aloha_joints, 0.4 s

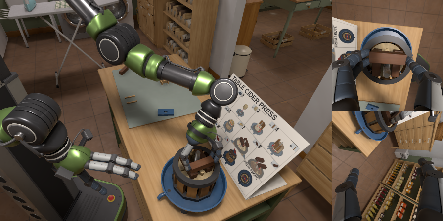R joints -8 -17 133 0 -106 0, 458 -170 295, 76 10 -64, 63 9 77, 126, tips 0 -75 146, 12 74 147, -12 74 147. L joints -13 41 44 38 -103 48, 653 7 200, 13 -17 -98, -79 -61 0, 75, tips 0 47 146, 12 -46 147, -12 -46 147. Torso joints 822. Base. Camera 639 -407 773, -18 72 -67, 97 25 1
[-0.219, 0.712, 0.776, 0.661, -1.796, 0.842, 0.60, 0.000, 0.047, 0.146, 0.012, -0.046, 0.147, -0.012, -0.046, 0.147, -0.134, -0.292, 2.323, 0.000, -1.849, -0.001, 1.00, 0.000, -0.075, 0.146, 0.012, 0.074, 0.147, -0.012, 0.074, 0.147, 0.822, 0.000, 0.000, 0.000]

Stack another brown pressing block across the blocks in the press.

[-0.216, 0.720, 0.735, 0.663, -1.766, 0.824, 0.48, 0.000, 0.037, 0.146, 0.012, -0.039, 0.147, -0.012, -0.039, 0.147, -0.134, -0.292, 2.322, 0.000, -1.849, -0.001, 1.00, 0.000, -0.075, 0.146, 0.012, 0.074, 0.147, -0.012, 0.074, 0.147, 0.822, 0.000, 0.000, 0.000]
